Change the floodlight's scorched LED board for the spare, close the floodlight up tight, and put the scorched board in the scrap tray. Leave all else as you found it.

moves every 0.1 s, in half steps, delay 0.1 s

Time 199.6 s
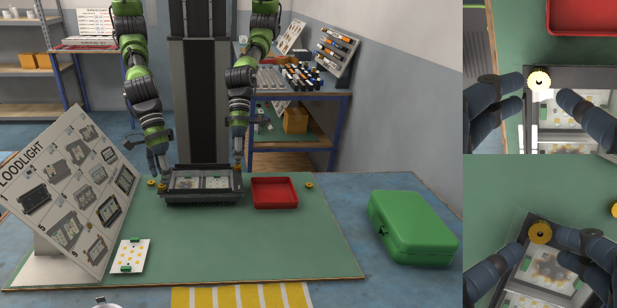C530 R455616425500600500447500585027t500477646i512522646m488522647e420534518 L510616452500600500496500400027t500523645i512479647m488478646e535532548

R498538502 L499540504
R500524502 L499526504
hold
R500502502 L500502502
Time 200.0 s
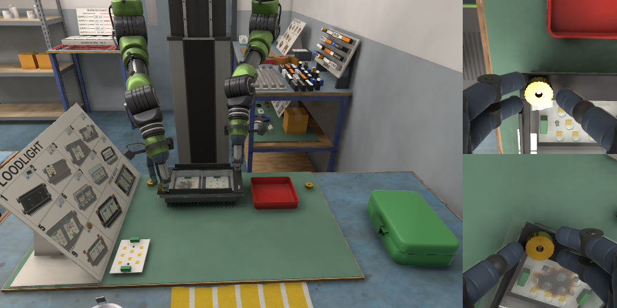C530 R455623425500600500447500585027t500477646i512522646m488522647e421534516 L510623452500600500496500400027t500523645i512479647m488478646e534532546

hold
hold
Rt500505500i500497501m500495500 Lt500497500i500505499m500504500
Ri500496501m500494500 Lt500496500i500506499m500505500
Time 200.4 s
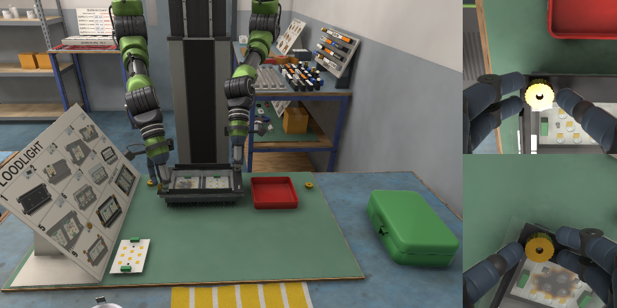C530 R455623425500600500447500585027t500477646i512522646m488522647e421534515 L510623452500600500496500400027t500523645i512479647m488478646e534532545

Rt500506500i500496500 Li500505500
Rt500500499i500494500m500496500 Lt500496500i500504500m500505500
Rt500505498i500497499m500497499 Lt500498499i500501499m500502499
Rt500511496i500493498m500493497 Lt500492497i500505498m500506498
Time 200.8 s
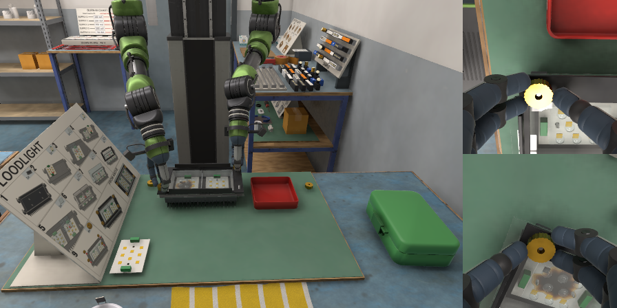C530 R455623425500600500447500585019t500480646i512517647m488517647e421534515 L510623452500600500496500400019t500519645i512484647m488483647e534532545

Rt500517493i500490495m500489495 Lt500487494i500509496m500510496
Ri500491496 Lt500486494i500510496m500511496
R499498504500494500500t500517493i500491496m500489496 L500498502500494500500t500486495i500510497m500511496
R499498504500470500500t500516494i500491497 L501498504500470500500
R499498504500442500500 L502498502500442500500
